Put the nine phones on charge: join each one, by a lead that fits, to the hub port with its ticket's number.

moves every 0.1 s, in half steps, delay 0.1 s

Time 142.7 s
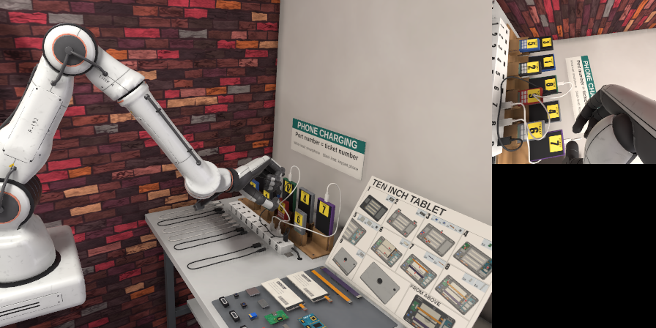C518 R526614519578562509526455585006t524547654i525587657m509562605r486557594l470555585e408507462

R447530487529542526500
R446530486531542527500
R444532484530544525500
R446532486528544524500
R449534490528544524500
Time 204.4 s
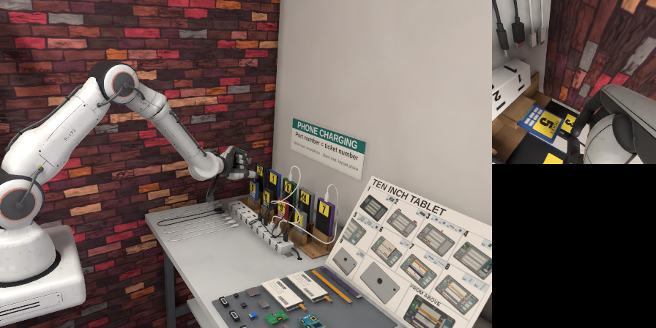C518 R512624604591526534464504593000t525555655i526578657m509564589r485561579l468559572e417529499

R497516495498500499500
R499516496
R497518495
R498522493
R496524492499500502500
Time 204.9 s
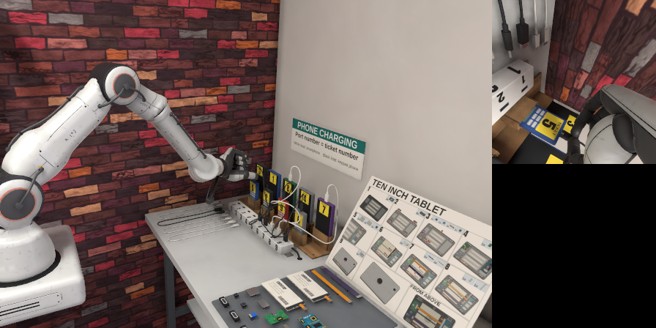C518 R512626605591525534464504593000t524555655i526578657m509564589r485561579l468559572e418530499

R498526493
R498530493t505529481
R498528493
hold
hold
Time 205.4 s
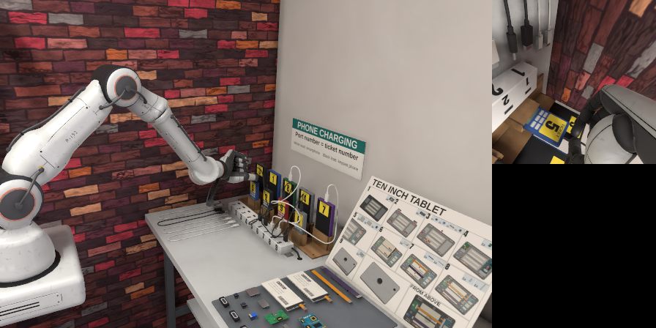C518 R512627605591525534464504593000t522555654i526578657m509564589r485561579l468559572e418531500

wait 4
R497510495
R499498497500500500500t506522487i505478486
R499496497t502508496i502492496
Rt500499500i500501500
hold
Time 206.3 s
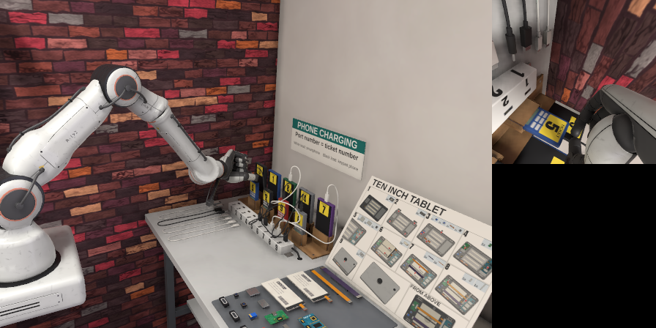C518 R512627605590526534464503593000t522555655i526578657m509564589r485561579l468559572e418531500

Rt499498500i499502500
Rt500497500i500503500
Rt500494500i499506500m500499503r500499502l500499502
Rt502493500i499507500m500499508r501496505
Rt502495500i499505499m500499508r500498508l501497507
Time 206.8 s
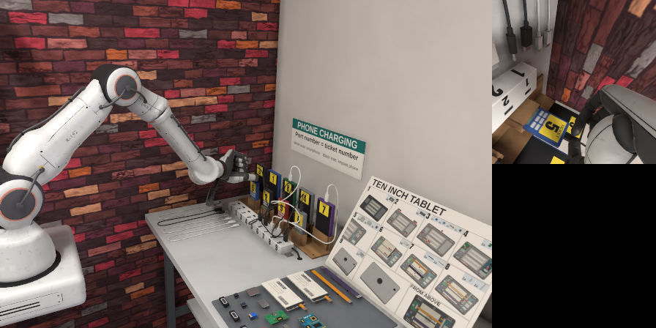C518 R512627604591525534464504593001t521551655i526582657m509564589r485560580l468559572e418531500

Rt502498500m499500509r500499506l501499504
Rm499500503r500500503l502498507
Rm500500503r500500503l501499506
Rm500500503r500500503
Rr500500503
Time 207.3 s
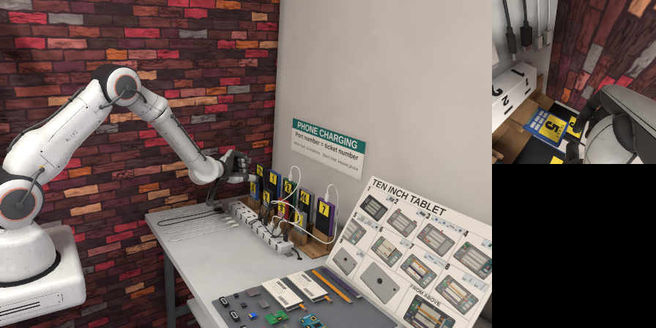C518 R512627605591525534464504593008t524546655i525588657m509563600r486558588l469555582e418531500

Rm500500503r500500503l501500501
Rm500500503r500500503l501500501
hold
Rm500499502
hold
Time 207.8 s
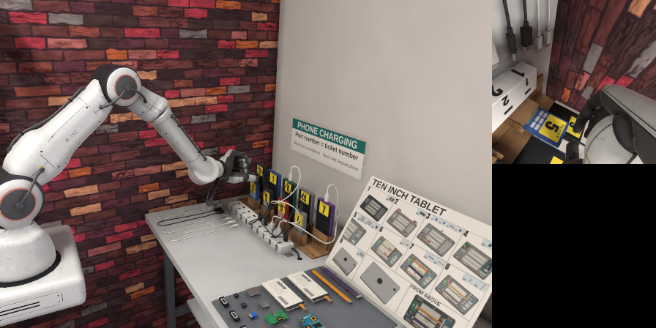C518 R512627605591525534464504593007t524546655i525588657m509562605r486558593l470555585e418531500

Rm500500501
hold
R499496496
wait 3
R477484488
R452472478501502503500
R441470462508512513500
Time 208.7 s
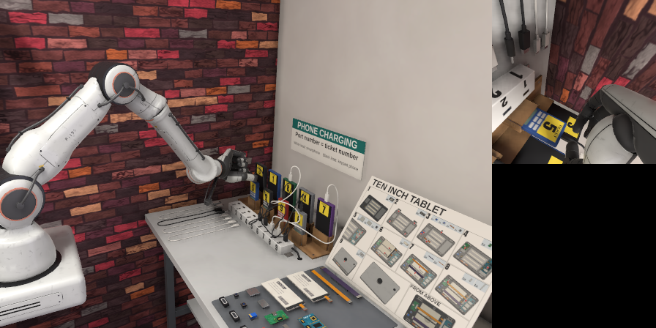C518 R509625603590525534464503593007t524546655i525588657m509562605r486558593l470555585e417529499

R447480449517524526500
R454488443523532533500
R459496445526534536500
R462502448528538537500
R465502453529540535500
